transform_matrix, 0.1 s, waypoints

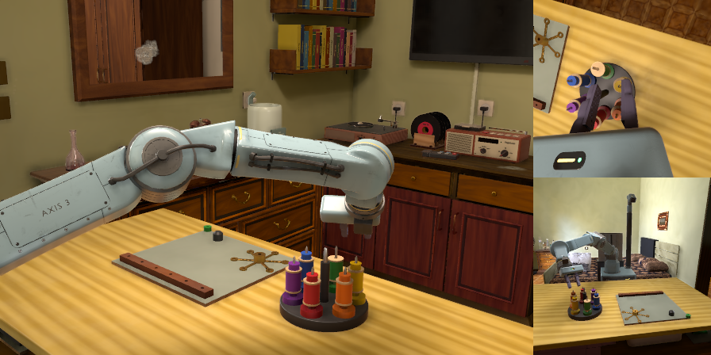R 791 -248 164, 55 31 -78, 51 -86 1, 31. Base. Camera -86 -806 527, 71 66 -25, 68 -73 1
matrix: 0.668 0.506 0.546 0.791 0.397 -0.862 0.314 -0.248 0.630 0.007 -0.777 0.164; gripper: 0.031
base: 0.000 0.000 0.000

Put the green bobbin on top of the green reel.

matrix: 0.673 0.507 0.539 0.791 0.405 -0.862 0.305 -0.248 0.619 0.013 -0.785 0.163
base: 0.000 0.015 0.000
